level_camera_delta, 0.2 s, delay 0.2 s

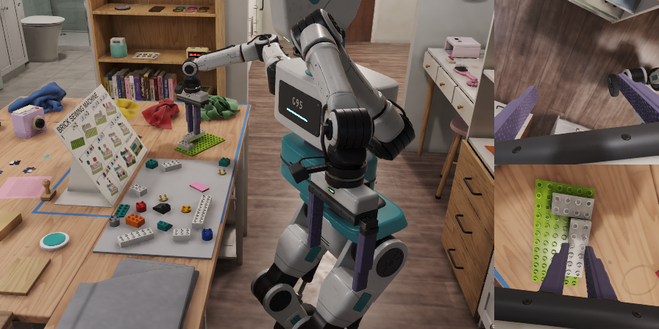R -205 805 1880, 0 100 1, -78 -1 62, 24. L 163 574 747, 0 100 0, -45 0 89, 128. Base. Camera 861, 0 45 89, 100 -1 0

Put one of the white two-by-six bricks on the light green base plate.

R500514499501500501476 L500500500
